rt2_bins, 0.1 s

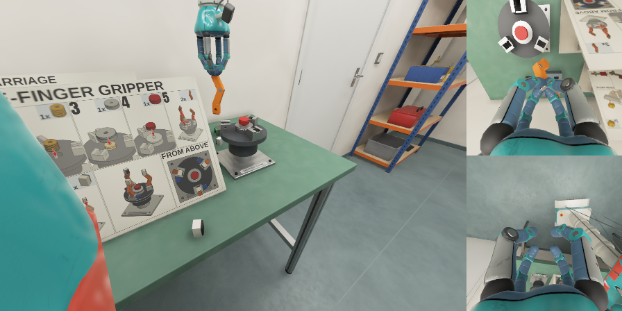R 398 -325 322, 0 -1 -100, -67 75 0, 33, tips 0 -23 123, 23 0 123, 0 23 123, -23 0 123. L 455 438 273, 0 0 -100, -89 -46 0, 6, tips 0 9 123, 8 0 123, 0 -11 123, -8 0 123. Base. Head 44 33. Camera 140 62 313, 60 58 -55, 70 -72 0

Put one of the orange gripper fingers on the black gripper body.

0 128 128 128 128 128 128 189 128 128 128 128 128 128 128 128 128 128 128 128 131 112 135 128 127 107 255 128 128 128 128 128 128 128 128 128 128 128 128 128 128 128 128 128
